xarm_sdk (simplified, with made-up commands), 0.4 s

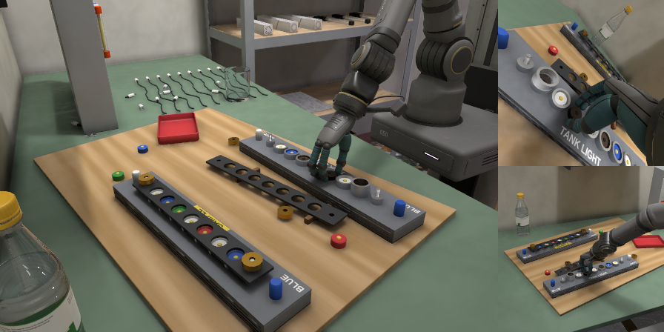R 497 142 50, 0 1 -100, 99 16 0, 28, tips 13 19 105, 18 59 105, 3 59 105. Base. Camera 911 654 411, -38 -80 -47, -90 44 -3
arm.set_servo_cartesian([497.5, 142.4, 50.1, -179.9, -0.3, 99.4])
arm.set_gripper_position(295)
arm.move_thumb(12.9, 18.5, 104.5)
arm.move_index(17.6, 58.9, 105.3)
arm.move_middle(3.3, 59.4, 105.3)
base.move(0.0, 0.0, 0.0)

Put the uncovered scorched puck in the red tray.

arm.set_servo_cartesian([496.4, 142.1, 48.7, -179.9, -0.3, 99.4])
arm.set_gripper_position(61)
arm.move_thumb(12.5, 24.7, 104.6)
arm.move_index(17.6, 51.0, 105.3)
arm.move_middle(3.3, 51.4, 105.3)
base.move(-0.1, 0.1, 0.0)
